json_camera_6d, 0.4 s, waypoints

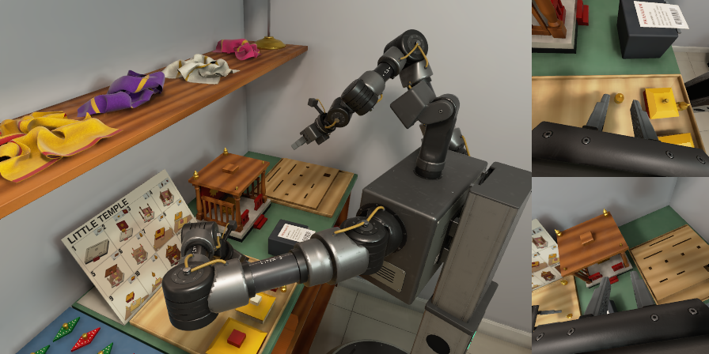R 114 -116 1247, -55 40 73, 61 -40 68, 34. L -71 273 1148, 42 41 81, 76 33 -56, 36. Base. Camera 884, 0 -86 -51
{"right": {"position": [0.114, -0.116, 1.247], "rotation": [-0.566, -0.824, 0.019, 0.610, -0.403, 0.682], "gripper": 0.034}, "left": {"position": [-0.071, 0.273, 1.148], "rotation": [0.497, -0.851, 0.170, 0.759, 0.332, -0.560], "gripper": 0.036}, "base": [0.000, 0.000, 0.000]}

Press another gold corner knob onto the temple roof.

{"right": {"position": [0.114, -0.116, 1.247], "rotation": [-0.566, -0.824, 0.019, 0.610, -0.403, 0.682], "gripper": 0.034}, "left": {"position": [-0.065, 0.280, 1.160], "rotation": [0.497, -0.851, 0.171, 0.760, 0.331, -0.559], "gripper": 0.036}, "base": [0.000, 0.000, 0.000]}
